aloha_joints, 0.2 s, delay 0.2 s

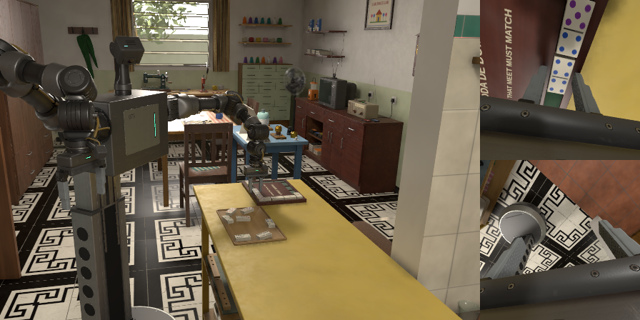R joints -2 129 -1 115 -69 33 122, 352 -540 344, 0 0 -100, 0 -100 0, 110. L joints 93 70 -121 104 -62 -6 -110, 404 509 31, 0 0 -100, -79 -61 0, 38. Torso joints 802. Base. Camera 1114 -1291 734, -39 88 -28, 91 41 2
[1.615, 1.227, -2.109, 1.816, -1.083, -0.103, -1.921, 0.35, -0.032, 2.244, -0.018, 2.005, -1.200, 0.579, 2.121, 1.00, 0.802, 0.000, 0.000, 0.000]

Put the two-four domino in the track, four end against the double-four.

[1.669, 1.236, -2.083, 1.857, -1.158, -0.086, -1.886, 0.35, -0.032, 2.244, -0.018, 2.004, -1.200, 0.579, 2.120, 1.00, 0.802, 0.000, 0.000, 0.000]
